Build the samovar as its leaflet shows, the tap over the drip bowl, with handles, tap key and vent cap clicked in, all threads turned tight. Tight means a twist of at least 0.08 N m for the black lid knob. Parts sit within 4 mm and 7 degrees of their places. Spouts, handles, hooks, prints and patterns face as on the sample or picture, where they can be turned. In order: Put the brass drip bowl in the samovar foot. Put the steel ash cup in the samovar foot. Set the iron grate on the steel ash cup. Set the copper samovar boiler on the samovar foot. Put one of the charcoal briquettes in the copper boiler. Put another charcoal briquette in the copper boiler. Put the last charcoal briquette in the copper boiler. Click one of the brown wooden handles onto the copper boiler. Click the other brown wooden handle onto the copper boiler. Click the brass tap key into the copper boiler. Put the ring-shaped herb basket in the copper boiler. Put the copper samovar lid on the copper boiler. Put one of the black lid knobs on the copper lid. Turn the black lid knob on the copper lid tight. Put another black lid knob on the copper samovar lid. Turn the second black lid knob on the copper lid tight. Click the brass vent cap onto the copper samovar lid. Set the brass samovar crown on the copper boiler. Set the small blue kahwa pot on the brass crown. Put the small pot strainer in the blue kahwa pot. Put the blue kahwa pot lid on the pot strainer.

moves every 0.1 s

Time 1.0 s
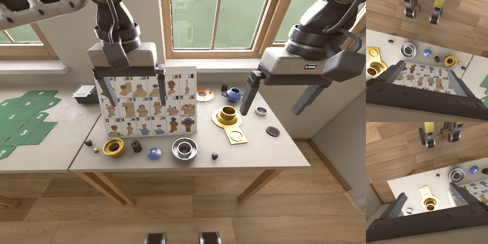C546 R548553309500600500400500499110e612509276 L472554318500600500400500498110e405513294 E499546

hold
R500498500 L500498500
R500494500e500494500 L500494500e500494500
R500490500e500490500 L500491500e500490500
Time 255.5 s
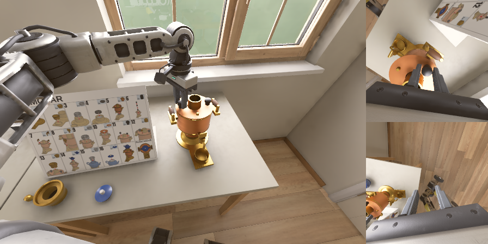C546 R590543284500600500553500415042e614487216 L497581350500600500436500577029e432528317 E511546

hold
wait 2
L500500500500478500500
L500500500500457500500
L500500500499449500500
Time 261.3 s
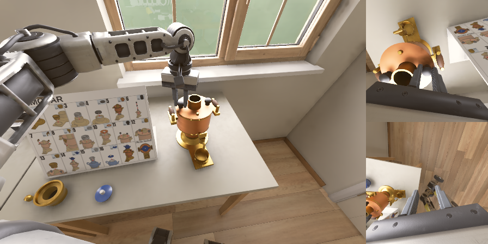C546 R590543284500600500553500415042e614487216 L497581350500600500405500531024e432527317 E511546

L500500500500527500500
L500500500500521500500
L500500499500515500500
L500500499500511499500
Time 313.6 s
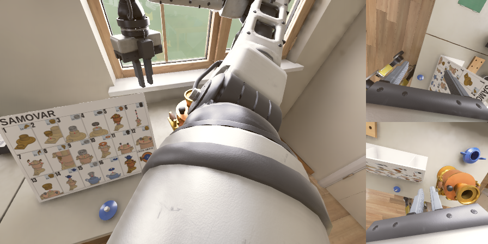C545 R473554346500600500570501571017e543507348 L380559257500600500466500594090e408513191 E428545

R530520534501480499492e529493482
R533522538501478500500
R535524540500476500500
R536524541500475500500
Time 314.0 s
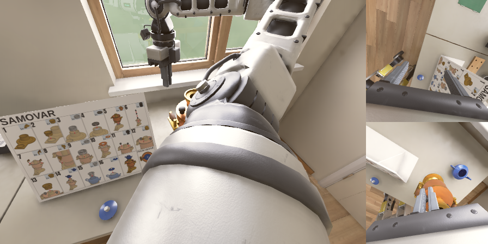C545 R487564362500600499543501590008e555505341 L380559257500600500466500594090e407513191 E428545

R536525542501474499500
R537525542501474499500
R536526541500475500500
R534530539500476500500
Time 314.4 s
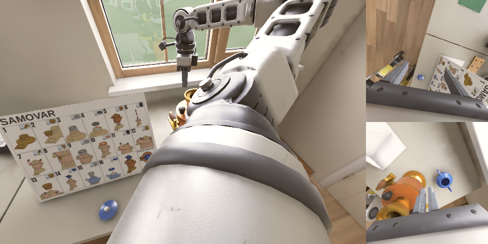C544 R503575380500600499507501600008e559506338 L380559257500600500466500594090e407513191 E428545

R530536535501478500500
R525543530501481500500
R521547525501484500500
R517545520501487499500
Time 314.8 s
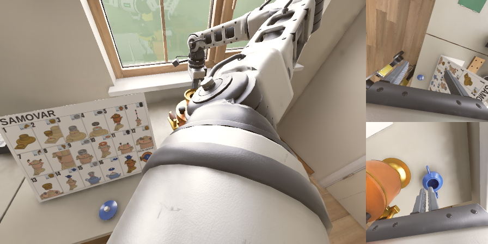C545 R513594392500600500480500598008e558512341 L380559257500600500466500594090e407513191 E428545

R513541516500490499500
R510534511500493500500
R507527508501495500500
R504518504501497500500
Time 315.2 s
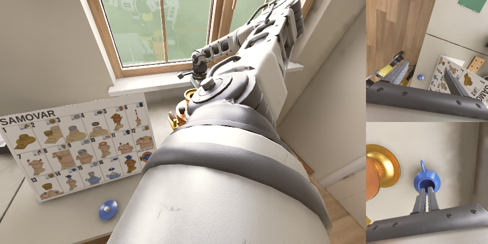C545 R517608397500600500471500596008e554517345 L380559257500600500466500594090e407513191 E428545

R502511502
R501505501500499500500
hold
hold
R499500500
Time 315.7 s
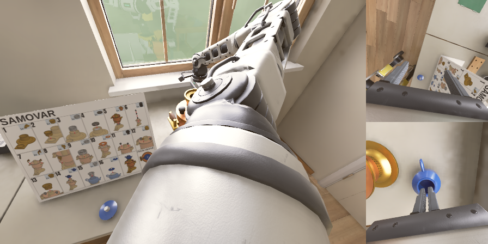C545 R518610397500600500470500595008e553518346 L380559257500600500466500594090e407513191 E428545

hold
hold
hold
R500503500
R500507499
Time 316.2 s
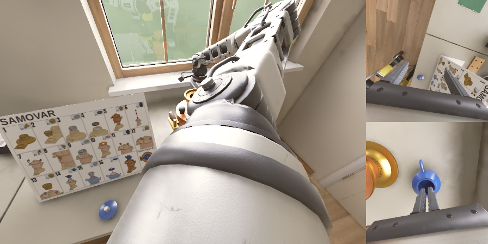C544 R518610397500600500470500595008e553518347 L380559257500600500466500594090e407513191 E428545

R501513499
R501517499
R500517499
R500514500
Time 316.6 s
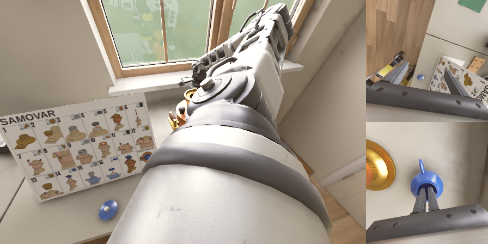C545 R518616397500600500470500595008e551520348 L380559257500600500466500594090e407513191 E428545

R500510500
R500507500
hold
R500501500500500500526
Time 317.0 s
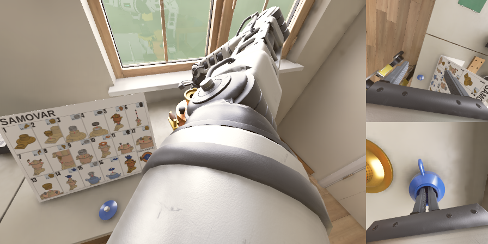C545 R518620397500600500470500595008e549521349 L380559257500600500466500594090e408513191 E428545

hold
R499499500
hold
R500498500
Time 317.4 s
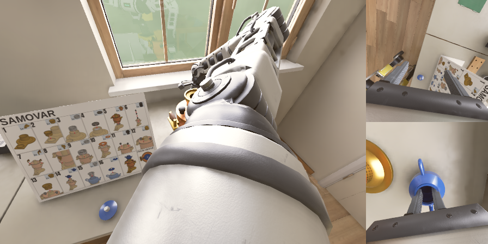C545 R518620397500600500470500595025e549521349 L380559257500600500466500594090e408513191 E428545

hold
R500497500
R500498500
hold
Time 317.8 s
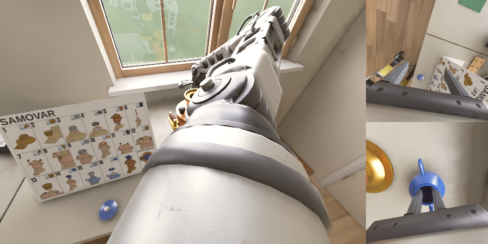C545 R518619397500600500470500595025e549521349 L380559257500600500466500594090e408513191 E428545

hold
hold
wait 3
R499494500e504501498
R498487499
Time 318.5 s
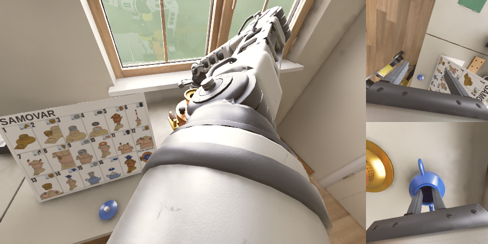C545 R518618397500600500470500595025e550521348 L380559257500600500466500594090e408513191 E428545

R495477497
R490467495
R482459492500499500500
R475453488
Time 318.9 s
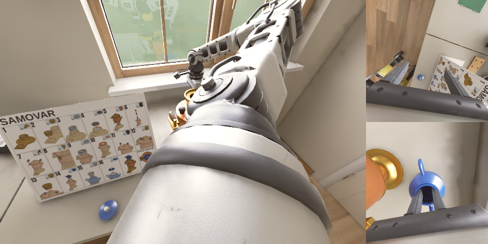C545 R512603394500600500469500595025e554517345 L380559257500600500466500594090e407513191 E428545

R473450484499499500500
R474448483500498500500e507494494
R477447482
R480447482500499501500
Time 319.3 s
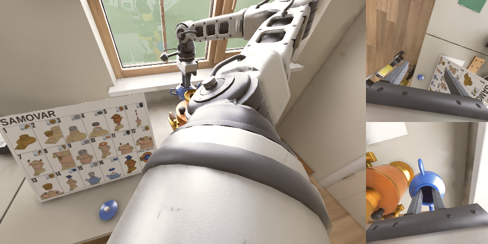C545 R501580387500600501467500594025e557514343 L380559257500600500466500594090e407513191 E428545

R483447479499498500500
R486446477499498500500
R491448474499498500500
R496452471500498500500
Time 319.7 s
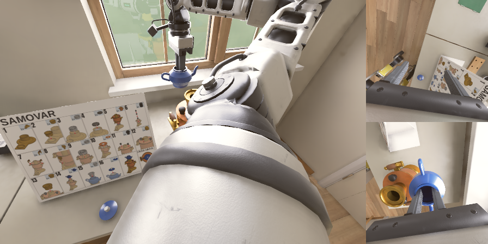C545 R496558376501600500464500593025e558510341 L380559257500600500466500594090e407513191 E428545

R504462467500498501500e512495488
R512474463500497501500
R520486462
R524496463499498500500
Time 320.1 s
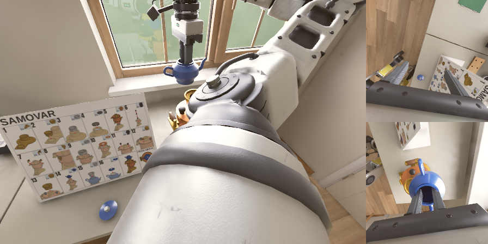C545 R502548361500600501461499592025e565508333 L380559257500600500466500594090e407513191 E428545

R523504470499498500500
R519509479
R512509488499499500500
R506507493
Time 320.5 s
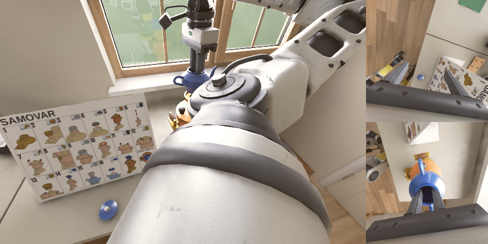C545 R509551353500600500459500591025e573508323 L380559257500600500466500594090e407513191 E428545

R502504497
hold
hold
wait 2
R500500500
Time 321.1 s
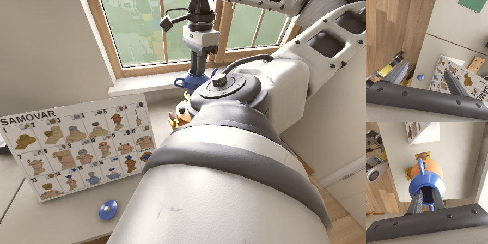C545 R510552352500600500459500591025e574509322 L380559257500600500466500594090e407513191 E428545

R501502500
R501504500
R501504500
R501504500
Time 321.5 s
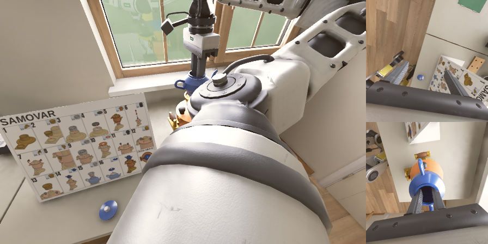C545 R510554352500600500459500591025e574509322 L380559257500600500466500594090e407513191 E428545

R500504500
R500504500500499500500
R500504500
R500504500
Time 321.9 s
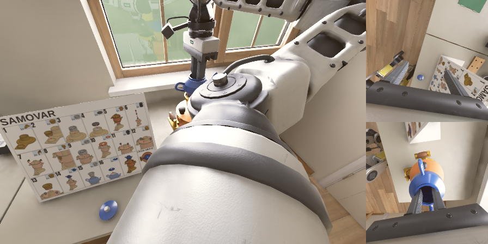C545 R510556352500600500458501591025e575510322 L380559257500600500466500594090e407513191 E428545

R500505500
R500504500
R500503499
R500503499
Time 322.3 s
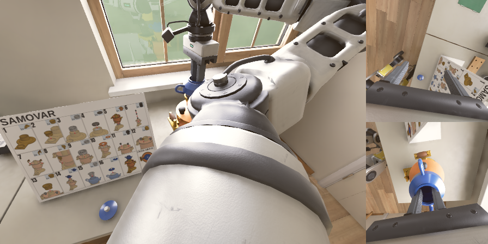C545 R510558352500600500458500591025e575510321 L380559257500600500466500594090e407513191 E428545

R500501500
hold
hold
R500500500500500500490
R500500500500500500490
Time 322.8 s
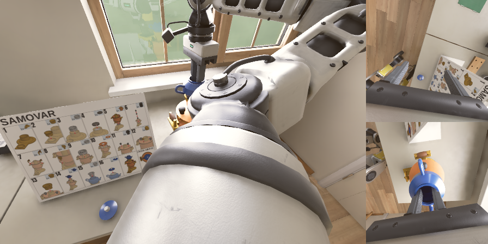C544 R510558352500600500458500591019e575510321 L380559257500600500466500594090e407513191 E428545

R500501500500500500491
R500501500500500500496
R500500500
hold
hold
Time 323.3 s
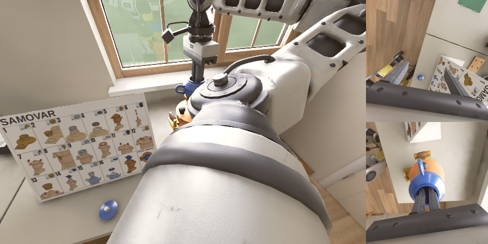C545 R510558352500600500458500591011e575510321 L380559257500600500466500594090e407513191 E428545

hold
hold
R500495500
R500488501
R500479502
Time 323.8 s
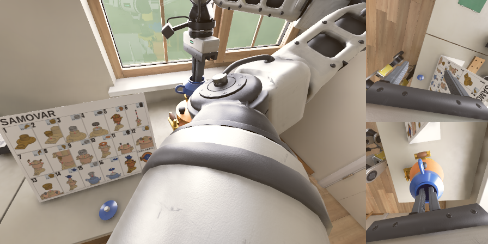C545 R510555352500600500458500591011e575509321 L380559257500600500466500594090e407513191 E428545

R501473505
R501475514500501500500
R502484525
R502497536500501500500
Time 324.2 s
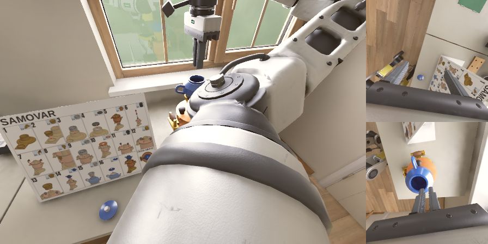C544 R511545360500600500459500591011e572507324 L380559257500600500466500594090e407513191 E428545

R503510542500502500500
R503526541
R502539537
R502544531501501500500e493512513
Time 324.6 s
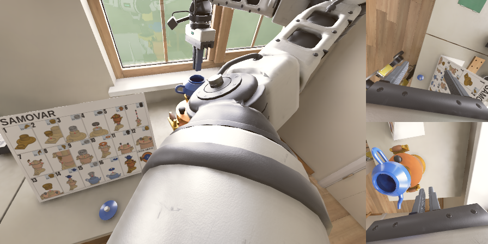C545 R512558377500600499461501592011e568509331 L380559257500600500466500594090e407513191 E428545

R502542524e495511510
R501535517e496507507
R500528511e496506506
R500519507
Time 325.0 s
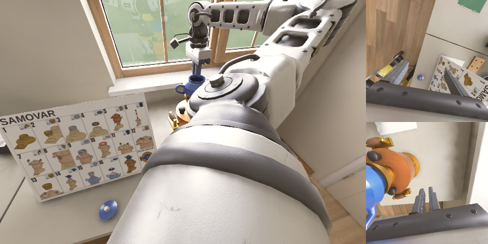C545 R512571384500600500462500592011e565513335 L380559257500600500466500594090e407513191 E428545

R500511504
R501505501500501500500
hold
R500500500
hold
B500500501
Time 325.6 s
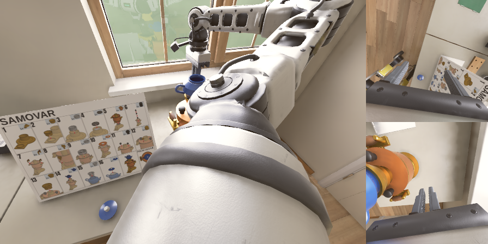C545 R512573384500600500462500593011e565513335 L380558257500600500466500594090e408513191 E428545

B501500509
B503500524
R498500500 B506500541
L499501499 B508500555
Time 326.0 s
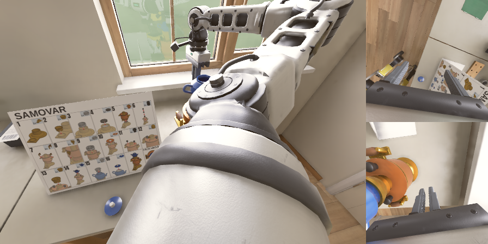C545 R512573384500600500462500593011e562514337 L380558257500600500466500594090e408513190 E428545

L499500499 B509501563
B509501566
L500500499 B509501564
R500500500 B508500558
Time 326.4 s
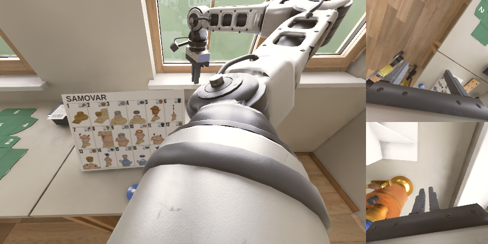C544 R512573384500600500462500593011e565514336 L380558257500600500466500594090e408513191 E428545

B506500546
B504500531
L501499501 B502500513
R502500500 L501499502
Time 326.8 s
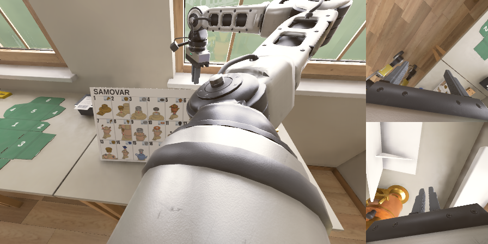C544 R512573384500600500463500593011e565514336 L380559257500600500466500594090e408513191 E428545

hold
hold
hold
hold
hold
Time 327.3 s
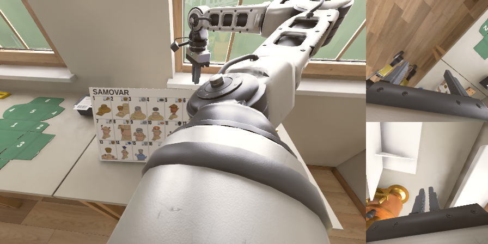C545 R512573384500600500462500593011e565513335 L380558258500600500466500594090e408513192 E428545

hold
B507500505
B520500513
B536501523
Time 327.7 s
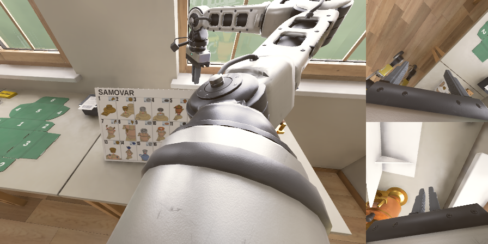C544 R512573384499600500462500593011e567513334 L380558257500600500465500594090e408513192 E428545

B548501530
R497500500 B555502535
B557502537
L500500499 B555502535
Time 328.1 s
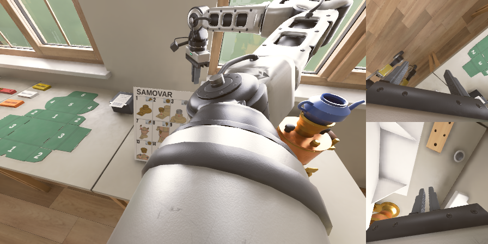C545 R512573384500600500462500593011e569513334 L380558257500600500466500594090e410513192 E428545

B548501530
B536501523
B520500514
R503500499 L502499500
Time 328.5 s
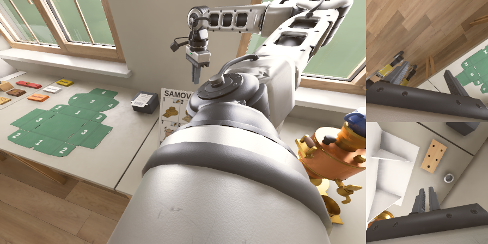C545 R512573384500600500463501593011e566513335 L380559257501600500466500594090e408513191 E428545

L503498501
R502500500
L499500500
hold
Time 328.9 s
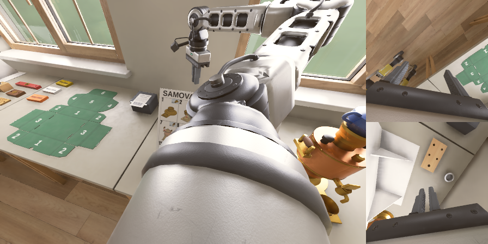C545 R512573384500600500462500593011e565513335 L380558258500600500466500594090e408513192 E428545

hold
hold
R500504503500502500500
R500510508500505500503
R501519515500508500500
